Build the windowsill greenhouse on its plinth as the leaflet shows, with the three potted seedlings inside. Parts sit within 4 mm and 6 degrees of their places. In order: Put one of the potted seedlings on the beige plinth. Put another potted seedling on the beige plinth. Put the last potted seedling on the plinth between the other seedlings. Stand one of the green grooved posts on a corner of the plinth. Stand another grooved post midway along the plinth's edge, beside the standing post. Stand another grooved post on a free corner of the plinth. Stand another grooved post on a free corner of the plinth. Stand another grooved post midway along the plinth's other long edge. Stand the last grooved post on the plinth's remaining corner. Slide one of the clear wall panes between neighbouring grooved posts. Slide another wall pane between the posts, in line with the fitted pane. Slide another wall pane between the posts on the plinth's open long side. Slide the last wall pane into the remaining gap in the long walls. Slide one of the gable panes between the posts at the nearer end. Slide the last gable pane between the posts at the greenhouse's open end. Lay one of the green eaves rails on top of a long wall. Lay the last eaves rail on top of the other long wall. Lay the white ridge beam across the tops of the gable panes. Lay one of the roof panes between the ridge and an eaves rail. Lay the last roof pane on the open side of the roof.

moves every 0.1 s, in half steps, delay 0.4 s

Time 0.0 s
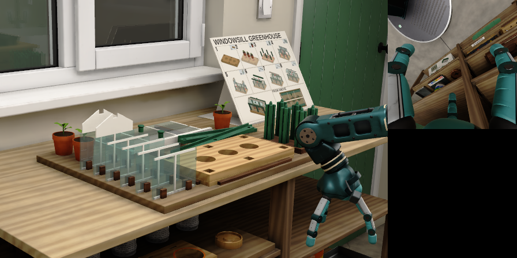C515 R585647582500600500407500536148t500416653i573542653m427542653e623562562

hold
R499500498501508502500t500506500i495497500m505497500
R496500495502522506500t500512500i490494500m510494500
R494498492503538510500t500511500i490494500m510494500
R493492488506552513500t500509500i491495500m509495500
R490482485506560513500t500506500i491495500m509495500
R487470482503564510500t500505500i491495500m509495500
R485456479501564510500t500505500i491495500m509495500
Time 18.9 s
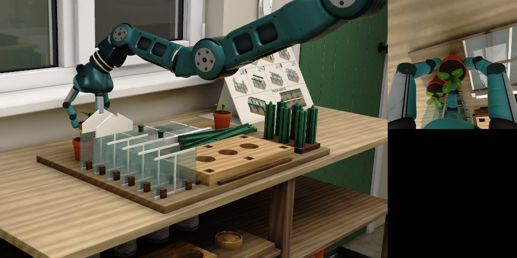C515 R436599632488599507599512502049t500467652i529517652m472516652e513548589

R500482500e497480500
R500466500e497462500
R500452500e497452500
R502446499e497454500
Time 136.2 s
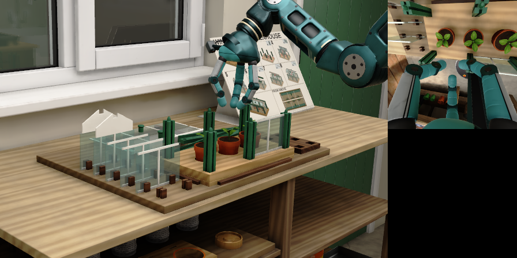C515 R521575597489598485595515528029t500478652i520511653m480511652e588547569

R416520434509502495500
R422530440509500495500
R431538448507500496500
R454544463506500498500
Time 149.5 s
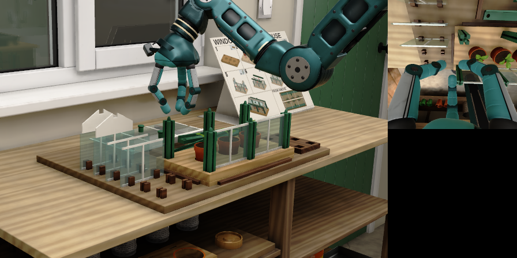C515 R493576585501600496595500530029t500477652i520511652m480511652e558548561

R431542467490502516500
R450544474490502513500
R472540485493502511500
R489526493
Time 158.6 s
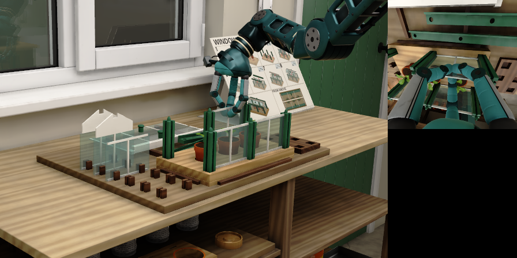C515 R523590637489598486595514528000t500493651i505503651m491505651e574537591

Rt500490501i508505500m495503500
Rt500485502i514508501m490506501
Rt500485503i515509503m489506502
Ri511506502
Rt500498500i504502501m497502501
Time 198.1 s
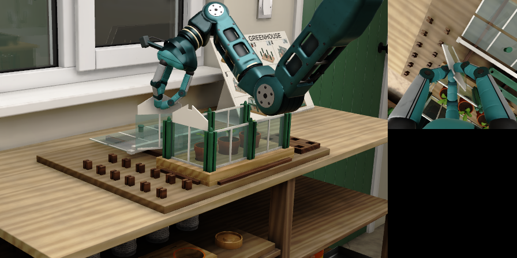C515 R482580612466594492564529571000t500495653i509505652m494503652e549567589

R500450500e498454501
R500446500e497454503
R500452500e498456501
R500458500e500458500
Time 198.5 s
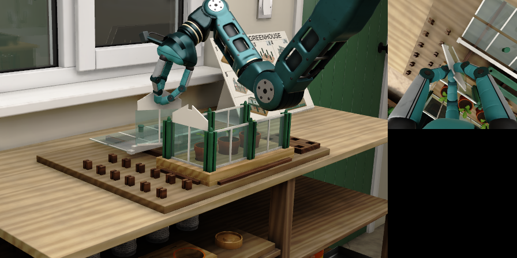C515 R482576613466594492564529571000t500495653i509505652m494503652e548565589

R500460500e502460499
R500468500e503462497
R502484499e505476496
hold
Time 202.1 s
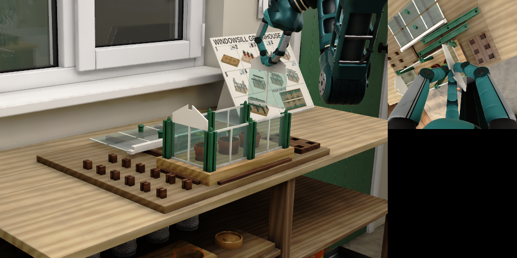C515 R547556637473593523593531483000t500495653i509505652m494503652e581559580

R500508500
R500508500
R500506500
hold
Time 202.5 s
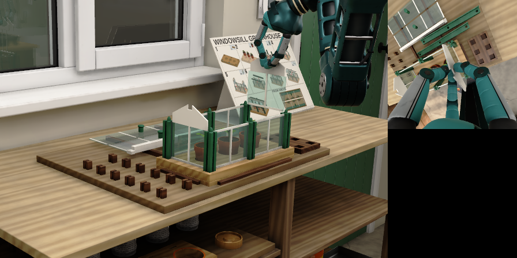C515 R547557637473593523593531483000t500495653i509505652m494503652e581560579

hold
hold
R500522500
R500544500
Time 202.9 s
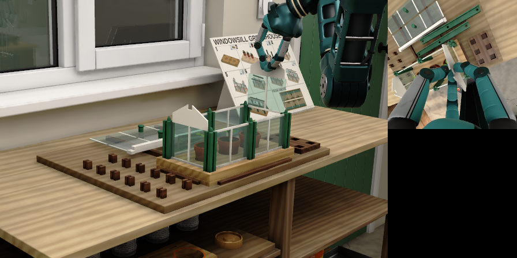C515 R547559637473593523593531483000t500495653i509505652m494503652e581560577

R500556497
R499556498
R500558500
R500556500
R500542500
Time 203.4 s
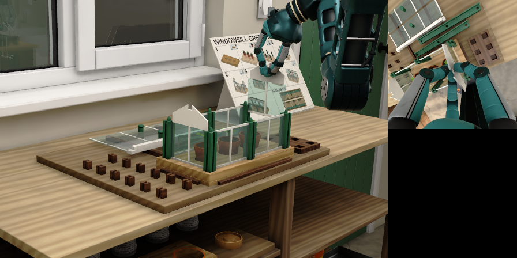C515 R547564637473594523593531483000t500495653i509505652m494503652e582561574

R500528500
hold
R502504499
hold
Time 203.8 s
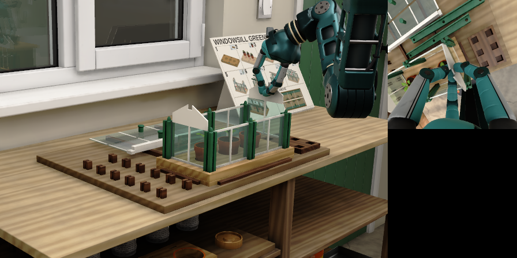C515 R547576637473594523593531483000t500495653i509505652m494503652e582563565

hold
Rt500517490i480489487m519489486
Rt500506497i493496496m507496496
Rt500499500i501500500m499500500
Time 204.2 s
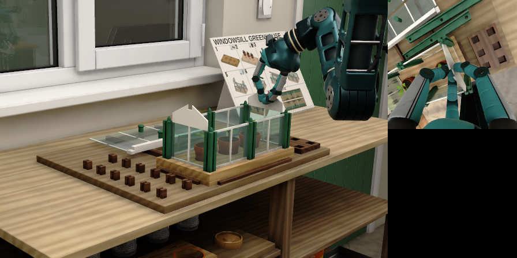C515 R547580637473593523593531483000t500495653i509505652m494503652e582564563

Rt500499500
Rt500498500i501501500m499501500
Rt500498499i501501499m499501499
Rt500493499i504502499m496502499
Rt500486499i510506500m491505500
Rt500483500i514508501m486508501
Rt500484500i515508501m485509501
Ri509505500
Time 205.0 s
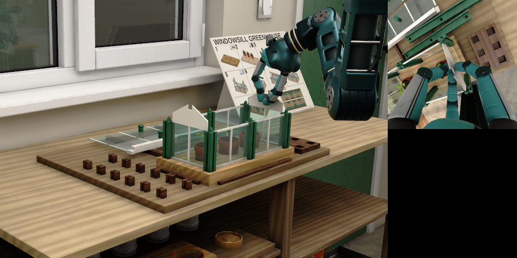C515 R547580637473593523593531483005t500491653i512507652m491505652e582564563

Ri503502500
Ri499499500
hold
R500498500
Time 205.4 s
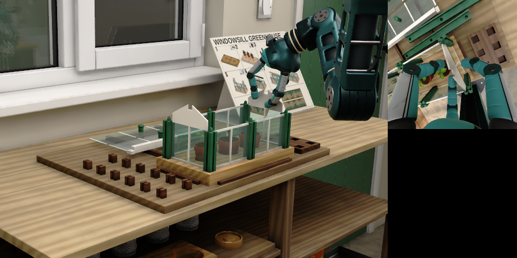C515 R547580637473593523593531483039t500473652i526515653m478513653e582564563

R503486497
R506472492500498500500
R509464489
R507462486500496497500
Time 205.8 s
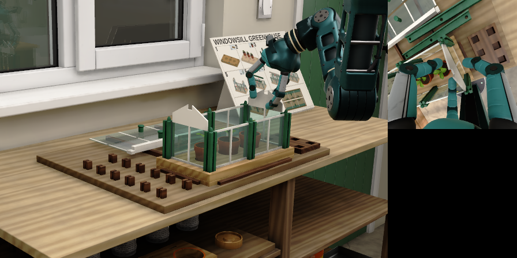C515 R547580637473593523593531483044t500470652i527515652m474515653e582564563

R488460471499488496500
R469460453499482493500
R448472441501476492500
R435486437499470490500
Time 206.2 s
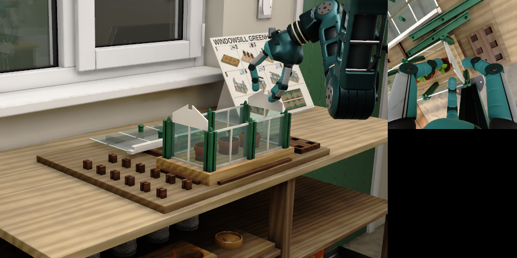C515 R549574635473593523594531484044t500470652i526515652m474515653e582564565

R429496434499468490500
R429500437501470489500
R432502440499472490500
R435502444499476493500
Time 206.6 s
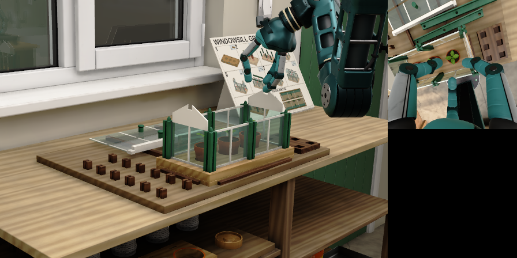C515 R541567625475595520597526498044t500470652i526515652m474515653e580563567

R447504455499482496500
R464502470500488497500
R482500484
hold
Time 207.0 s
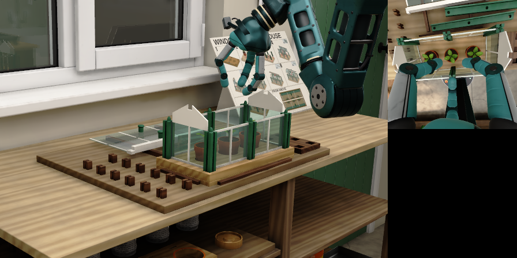C515 R526567611480597515596517520044t500470652i526515652m474515653e575563566

hold
hold
hold
B500500499
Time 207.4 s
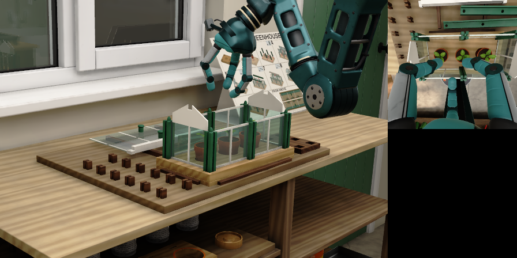C515 R519567605481597514595515527044t500470652i526515652m474515653e572563565

B497500492
B491500479
R503500500 B484500464
R507498499500500500500 B478501452
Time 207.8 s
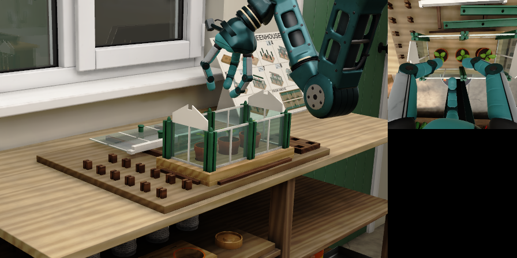C515 R519567605480597514595515527044t500470652i526515652m474515653e572563565

B474501441
B471502433
B468502429
B467502428
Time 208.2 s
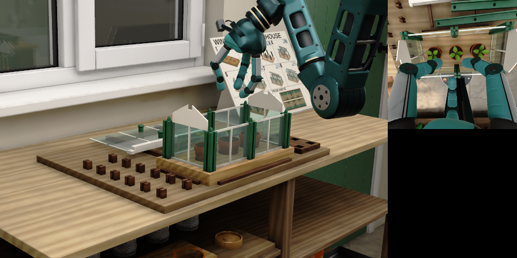C515 R527568608482597515597515520044t500470652i526515652m474515653e576563564

B469502430
B471502433
B474502441
B478501452
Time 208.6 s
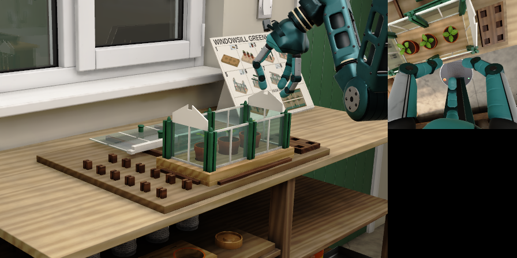C515 R554568611485597518599515499044t500470652i526515652m474515653e591563559

B484501465
B490501478
R495502504 B497500489
R495502504 B508500489
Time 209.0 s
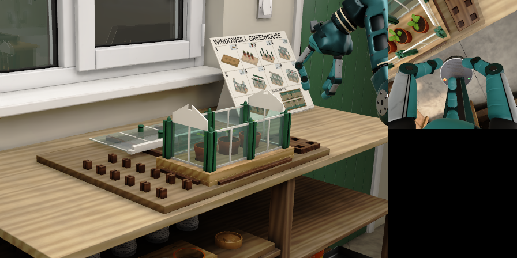C515 R580567609489597521596515479044t500470652i526515652m474515653e607563549

B520500475
B532499457
R501504510 B542498442
B549497435
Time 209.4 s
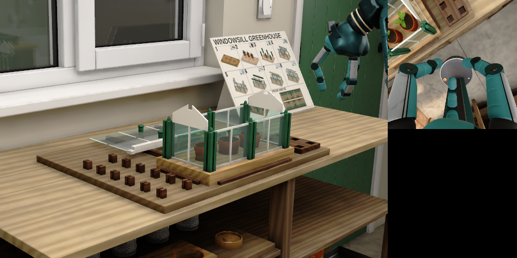C515 R585567608490597522595515474044t500470652i526515652m474515653e609563547

B551497432
B550497434
B545498440
B537498451
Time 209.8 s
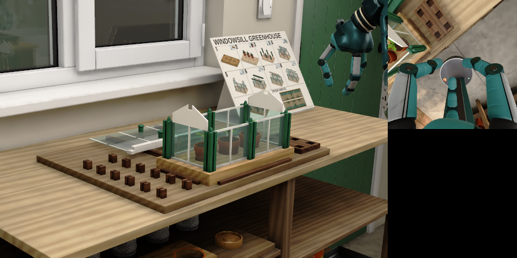C515 R596567630494597523590515459044t500470652i526515652m474515653e611563565

B526499464
B514499481
hold
R495496491
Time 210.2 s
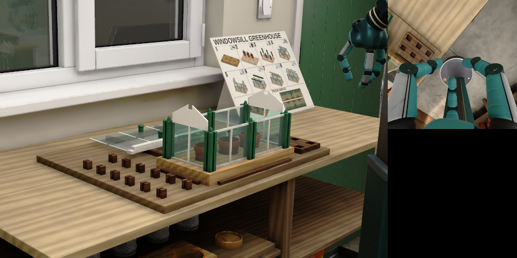C515 R613568652498597523581515444044t500470652i526515652m474515653e616563585

hold
hold
hold
R502502506
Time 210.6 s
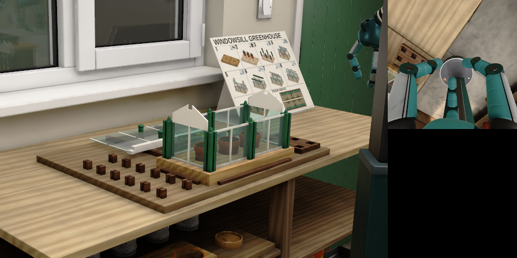C515 R617568654499597523579515441044t500470652i526515652m474515653e618563588

hold
hold
R495500497
R476504502499496498500
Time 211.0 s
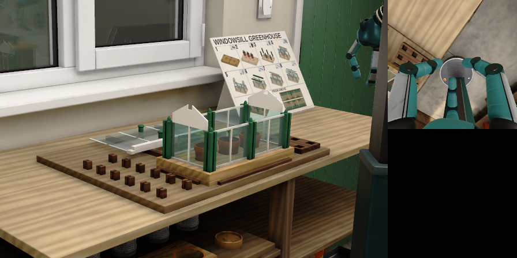C515 R616568654499597523580515441044t500470652i526515652m474515653e617563588

R451510507497490497500
R424518512495482497500
R404522513493476495500
R394522513492472494500
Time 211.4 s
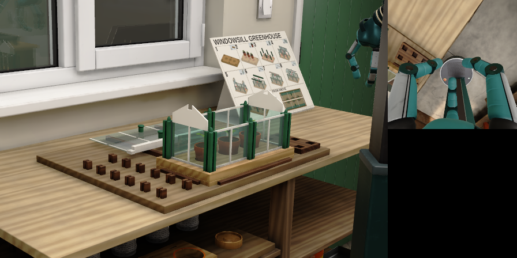C515 R614568654499597523580515442044t500470652i526515652m474515653e617563588

R392522512492470494500
R394524513492466494500
R395524512491464492500
R397524513491464492500
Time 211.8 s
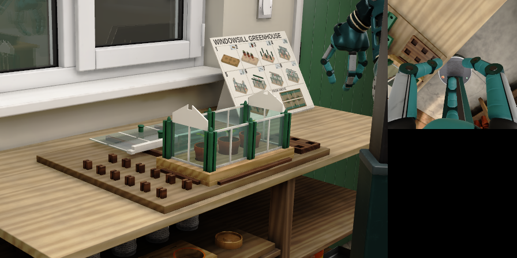C515 R595572657500598518589508456044t500470652i526515652m474515653e611562591

R397526513489466493500
R397528513491466495500
R395530512492464494500
R397534511492466494500
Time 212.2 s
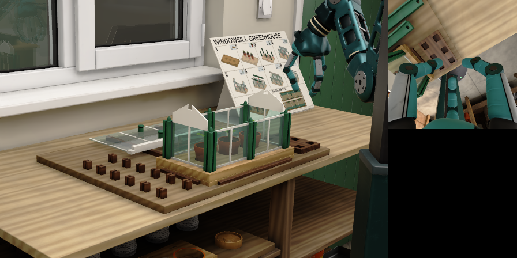C515 R575577659502599512597501477044t500470652i526515652m474515653e605561596

R400538511491468495500
R408548512492472496500
R418556511495476497500
R447554508496482498500
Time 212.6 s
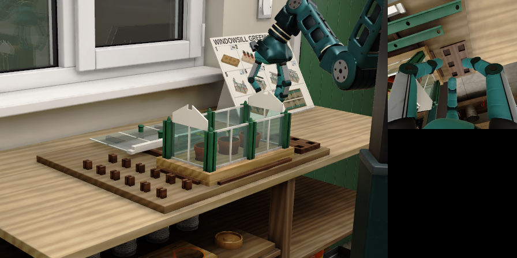C515 R549585661507600505600493506044t500470652i526515652m474515653e591554607

R473544505497488500500
R493526504
hold
hold
